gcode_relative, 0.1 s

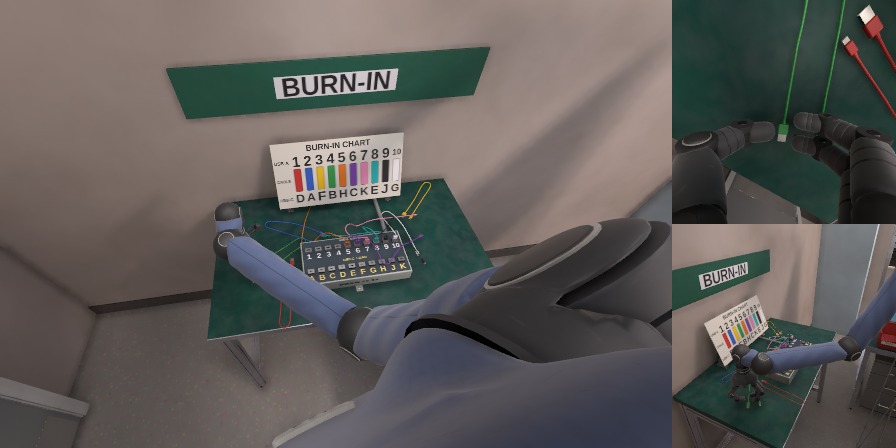R 773 -127 23, -2 0 -100, -98 -18 2, 20, tips 0 -22 158, 15 21 160, -15 20 160. Base. Head -35 50. Camera 120 -48 953, 52 -37 -77, -57 -82 0

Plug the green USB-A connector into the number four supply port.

G91 G1 X-0.1 Y-0.3 Z-2.8 A0.0 B0.0 C0.2 S20.1
